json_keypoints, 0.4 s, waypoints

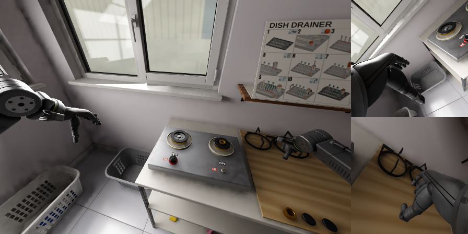R 638 -411 894, 0 0 -100, 93 -38 0, 35, tips 13 7 93, 13 72 94, 5 36 62, -8 34 55, -18 33 50. L 387 417 1086, 0 0 -100, -100 0 0, 81, tips 13 10 103, 18 -89 104, 3 -90 105, -11 -90 102, -24 -88 86. Base. Camera 139 22 1374, 80 19 -56, 23 -97 0
{"right": {"points": [637.3, -411.1, 1013.9, 612.4, -400.2, 893.9, 663.1, -420.9, 893.9], "thumb": [12.5, 6.9, 93.3], "index": [12.6, 72.0, 94.4], "middle": [5.2, 36.4, 62.0], "ring": [-8.0, 33.7, 55.4], "little": [-17.6, 32.6, 49.8]}, "left": {"points": [386.9, 417.2, 1206.1, 336.3, 416.9, 1086.2, 436.9, 416.8, 1086.0], "thumb": [12.6, 10.4, 103.3], "index": [17.7, -89.1, 104.2], "middle": [3.3, -89.6, 105.2], "ring": [-10.5, -90.1, 102.1], "little": [-23.6, -87.9, 85.7]}, "base": [0.0, 0.0, 0.000]}

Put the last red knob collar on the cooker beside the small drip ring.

{"right": {"points": [637.5, -411.3, 1013.6, 612.4, -400.4, 893.6, 663.3, -421.1, 893.7], "thumb": [12.6, 6.4, 93.3], "index": [12.6, 72.1, 94.3], "middle": [5.2, 36.4, 62.1], "ring": [-8.0, 33.8, 55.6], "little": [-17.5, 32.6, 49.5]}, "left": {"points": [386.9, 416.6, 1206.3, 336.4, 416.4, 1086.3, 437.0, 416.3, 1086.2]}, "base": [19.8, 21.8, -0.233]}
